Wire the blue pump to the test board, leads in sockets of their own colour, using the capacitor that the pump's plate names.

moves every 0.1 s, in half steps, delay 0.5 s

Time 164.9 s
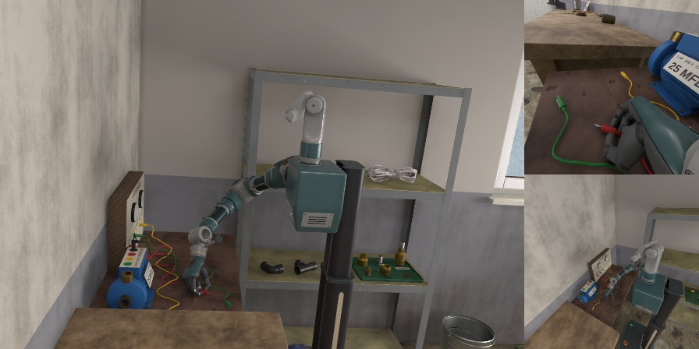C515 R467718634543588479449504414003t517533607i518557609m507544574r490540566l478539560e493645733

Rt500505498i501495498m500500497
Rm500500497r500500497l500500498
Rm500500497l500500498
Rm500500497r500501497l500500498
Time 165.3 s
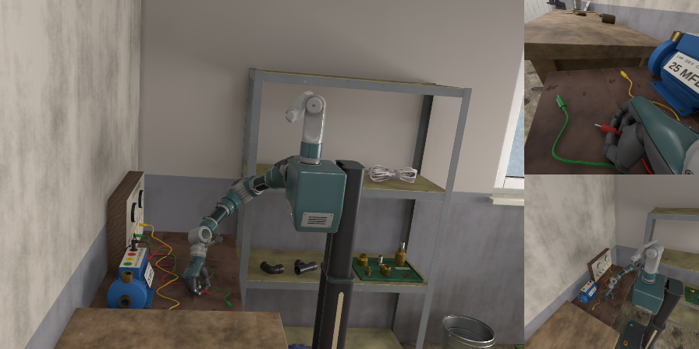C515 R467718634543588479449504414001t518534605i519557607m507544571r490540563l479539557e493645733

R502494499
R504484499m500500497r500501498l500501498
R504472501
R505466503e498478515
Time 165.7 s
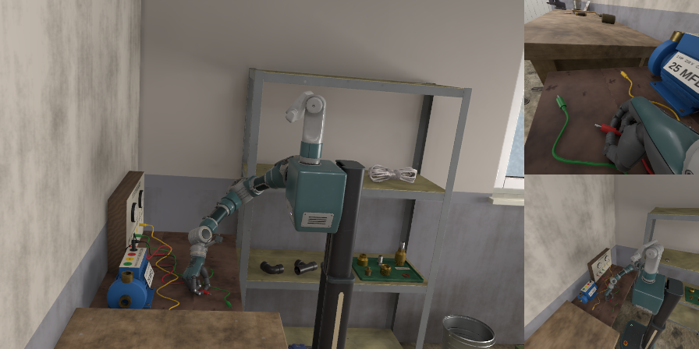C515 R467718634543588479449504414001t518534606i519557608m507544567r490540560l479539555e493645733

R503476503m500501499r500501499l500501499
R504490499
hold
Rr499502499l500501500
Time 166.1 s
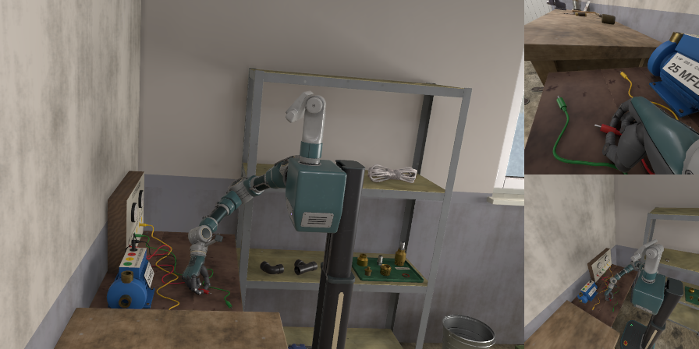C515 R467716634543588479449504414001t518534606i519557608m507544564r490541557l479540552e493644734

hold
hold
R498480499502500506500
R491458497503498511500
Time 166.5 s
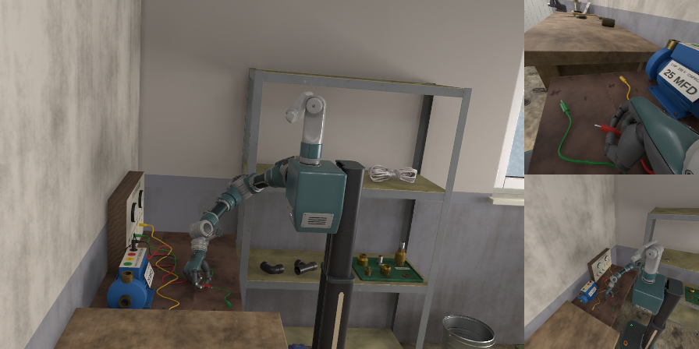C515 R468712634543588479449504414001t518534606i519557608m507545562r490542556l478541551e493642735

R481440493506496519500
R474432491511496528500
R465424490515496535500
R456422486517494541500
R449426484516494545500i501494497
